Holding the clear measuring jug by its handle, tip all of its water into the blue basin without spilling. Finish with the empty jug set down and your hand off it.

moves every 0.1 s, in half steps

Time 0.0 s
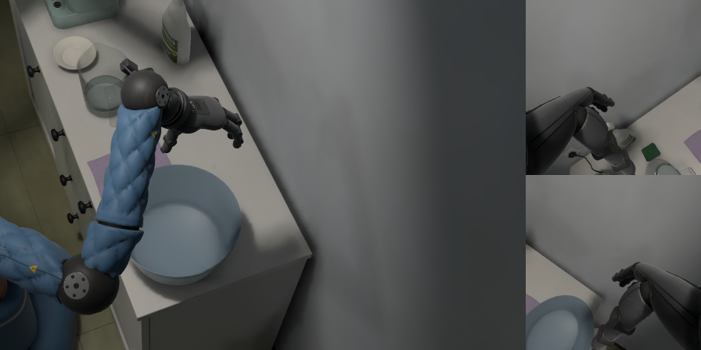C558 R505788444500600500591500542096t517487622i529606624m506607625r482607621e465778368 L470786539500600500409500458096t517513622i529394623m506393625r482393621e391768574

R498498499 L496498499
Rt507504501i500503499m500501500
Rt537526501i501512494m500509498r500504499
R496496501t558557488i503527483m500525493r499513495
Rt553582468i504532476m500533486r497528485 L498496501
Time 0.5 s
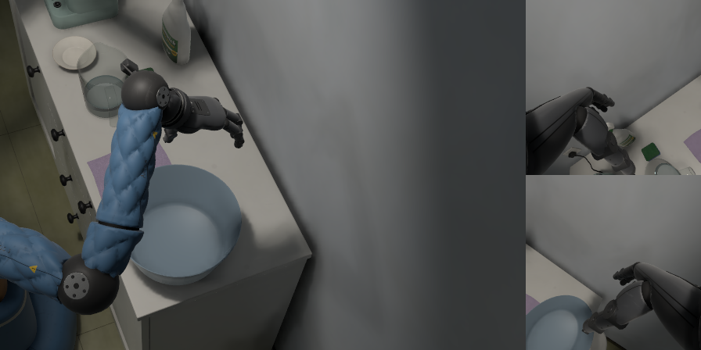C558 R505788444500600500591500542096t538499624i530611621m506612624r482609621e465778368 L470786539500600500409500458096t517513622i529394623m506393625r482393621e391769574

Rt514590453i503525480m500531484r497531480
Rt485568461m500522484
Rt481534480m500511491r499508492
Rt492508496i500502497m500503497
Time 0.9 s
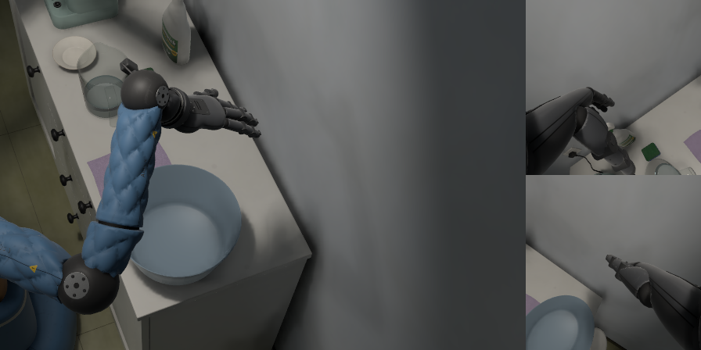C558 R505788444500600500591500542029t566598576i533637603m506650605r478641601e465778368 L470786539500600500409500458096t517513622i529394623m506393625r482393621e391768574

Rt497501500i498485507m500489508r501495504
Rt500498502i496461509m500465515r502478512
Rt501497503i495449502m500447509r504456511
Rt503496503i496460493m500451500r504451503
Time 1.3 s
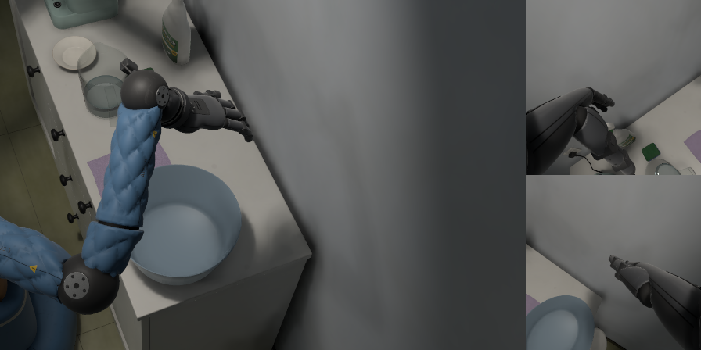C558 R505788444500600500591500542004t564598577i530611613m506628617r480628610e465778368 L470786539500600500409500458096t517513622i529394623m506393625r482393621e391768574

Rm500467492r503462495
Rm500486494
Rr501492497
Rr500496497
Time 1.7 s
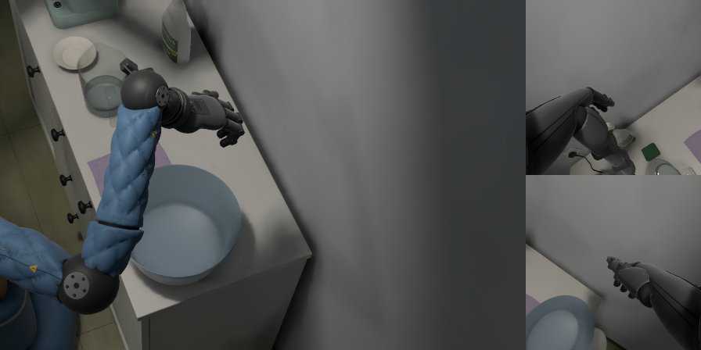C558 R505788444500600500591500542000t567595579i527581605m506586611r484582608e465778368 L470786539500600500409500458096t517513622i529394623m506393625r482393621e391768574

R495502503504500501500r500498498
R490510506508502502500
R482526514518504503500
R472542525527504506500
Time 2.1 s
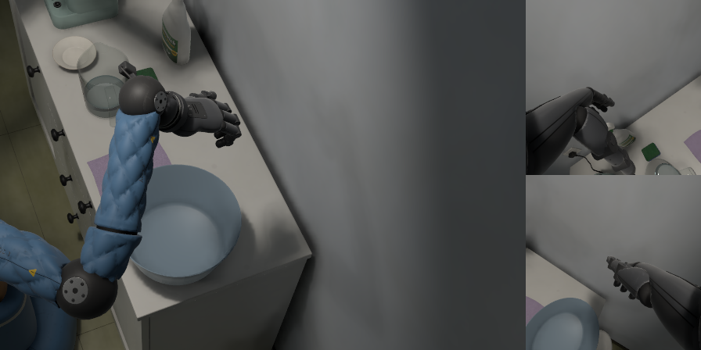C558 R503791446498600507592499540000t567595579i527581605m506585611r484579606e464781365 L470786539500600500409500458096t517513622i529394623m506393625r482393621e391768574

R462560539537506510500
R454574553544508513500
R449582562548508514500
R447584568548508514500
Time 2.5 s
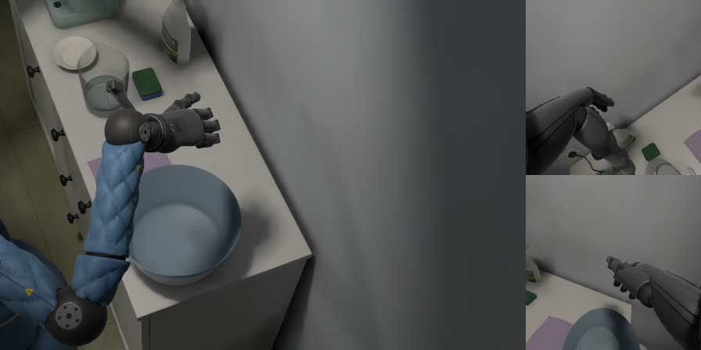C558 R495804456492594534593495535000t567595579i527581605m506585611r484579606e460793359 L470786539500600500409500458096t517513622i529394623m506393625r482393621e391768574

R448584573548508514500
R448584575546508513500
R448586575546508513500e481584515
R450586573546508513500
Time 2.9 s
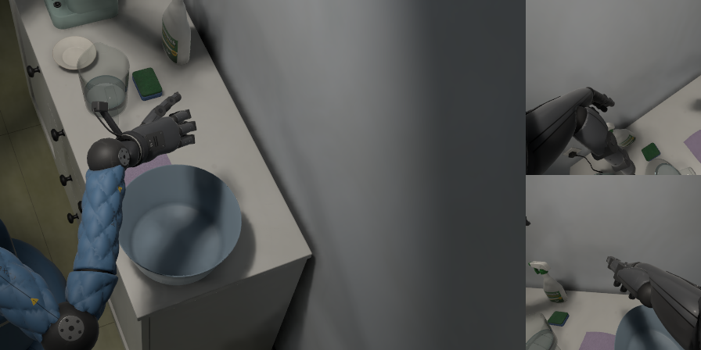C558 R483825475486572568596494526000t567595579i527581605m506585611r484579606e456810359 L470786539500600500409500458096t517513622i529394623m506393625r482393621e391768574

R452588574547508511500
R454592574549508512500
R457596571548508514500
R461596566546510513500
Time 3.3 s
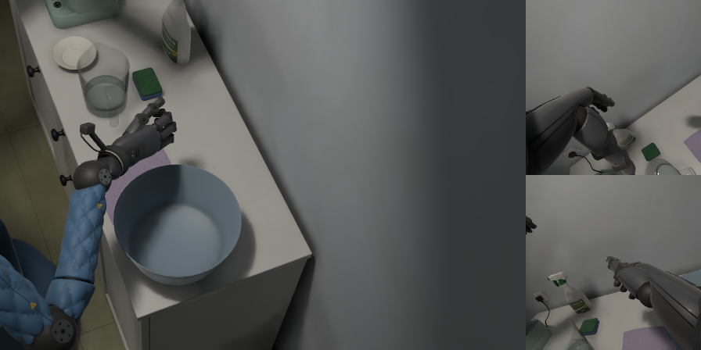C558 R473845492484541590598495519000t567595579i527581605m506585611r484579606e443838369 L470786539500600500409500458096t517513622i529394623m506393625r482393621e391768574

R465592559545510511500
R471586550541508510500
R479576538533508509500
R484562527525506507500
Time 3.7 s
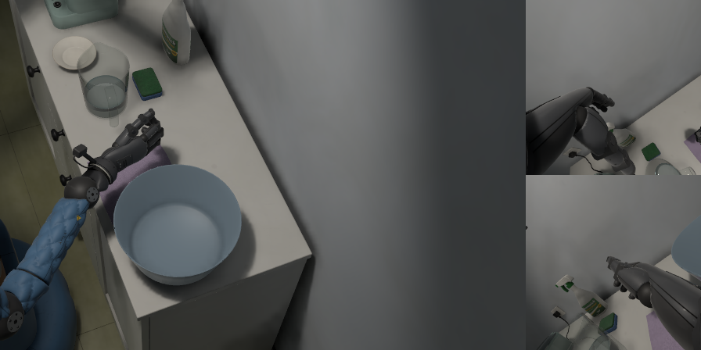C558 R467863504488511599599498513000t567595579i527581605m506585611r484579606e414860385 L470786539500600500409500458096t517513622i529394623m506393625r482393621e391768574

R489542518519504505500
R493524510513504504500
R497512503
R498504499502500501500
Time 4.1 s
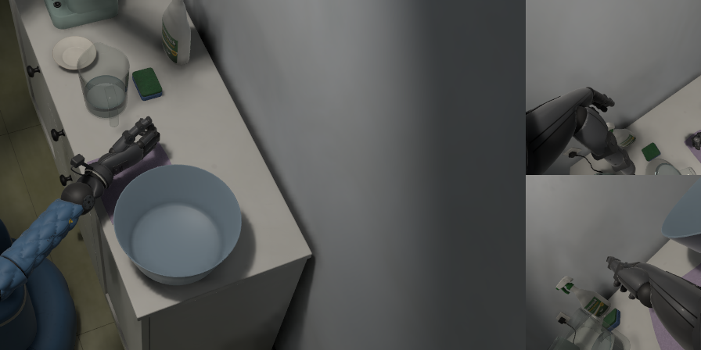C558 R465869507490500599599500510000t567595579i527581605m506585611r484579606e403864394 L470786539500600500409500458096t517513622i529394623m506393625r482393621e391768574

hold
hold
hold
R498496499
R498494499
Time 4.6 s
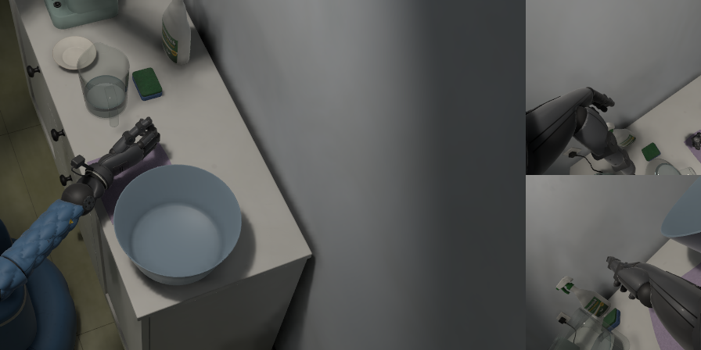C558 R465869507490500599599500510000t567595579i527581605m506585611r484579606e403863394 L470786539500600500409500458096t517513622i529394623m506393625r482393621e391768574

hold
R499496498
hold
hold
R496498501
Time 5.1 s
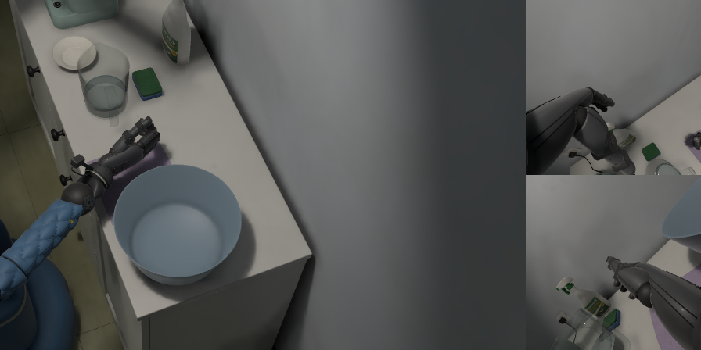C558 R465869507490500599599500510000t567595579i527581605m506585611r484579606e404863394 L470786539500600500409500458096t517513622i529394623m506393625r482393621e391768574

R493502510500496500500
R487504523500492500500
R485506531500484500500
R482504534500474500500
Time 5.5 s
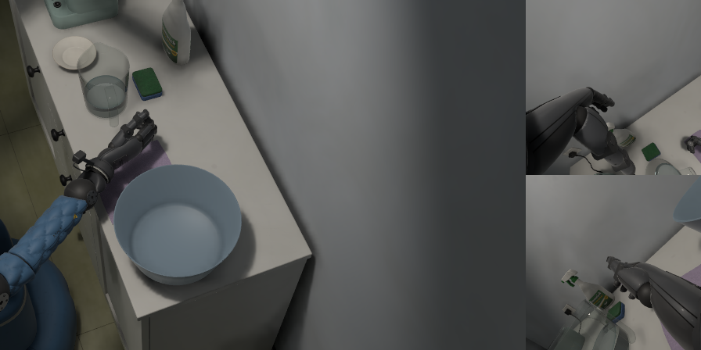C558 R462871513480500598598500520000t567595579i527581605m506585611r484579606e408863395 L470786539500600500409500458096t517513622i529394623m506393625r482393621e391768574

R480504534500470500500 L499498498
R479504531501470498500
R473504530499480498500
R469500529498490499500
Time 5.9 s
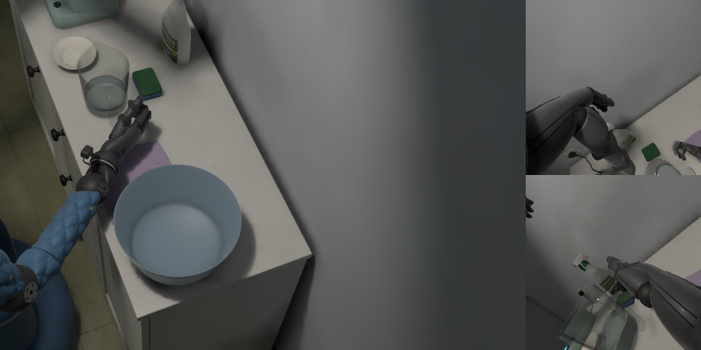C558 R457872520463500593593500537000t567595579i527581605m506585611r484579606e421859397 L470786539500600500409500458096t517513622i529394623m506393625r482393621e391768574

R468498524
R472498519i499492496m500491497r501492496
R478498512i499487493m500485493r501487492
R485496508i499488493m500486492r501487492
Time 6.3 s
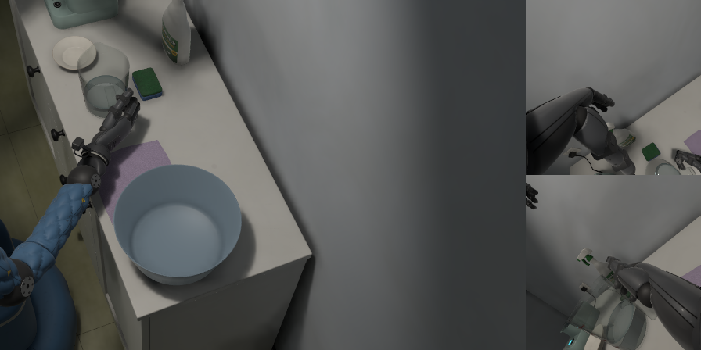C558 R451872524462500593593500538000t567595579i526572600m506574606r485569600e419860400 L470786539500600500409500458096t517513622i529394623m506393625r482393621e391768574

R491498504i499489492m500488491r501488491
R495498503i499490491m500489490r501489491
R497498503i499491491m500490490r501491490
R497498503i500493490m500491489r500492490
